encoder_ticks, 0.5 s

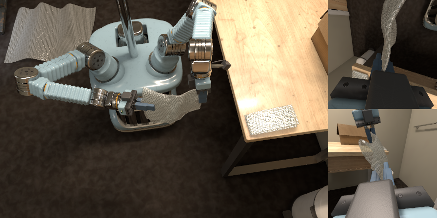R joints 46 47 91 123 -51 -11 -23, 467 71 883, 34 93 14, 90 -36 25, 9. L joints 9 8 33 68 -32 96 -78, 486 257 929, 29 4 -96, -96 4 -29, 9. Torso joints 242. Camera 950 89 1930, -40 2 -91, 14 99 -4
2570,2582,3080,3452,1472,1927,1791,9,2148,2145,2419,2825,1687,3135,1166,9,242

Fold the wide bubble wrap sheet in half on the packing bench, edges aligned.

2570,2581,3079,3452,1472,1926,1791,5,2164,1966,2401,3067,1796,3054,1750,0,242
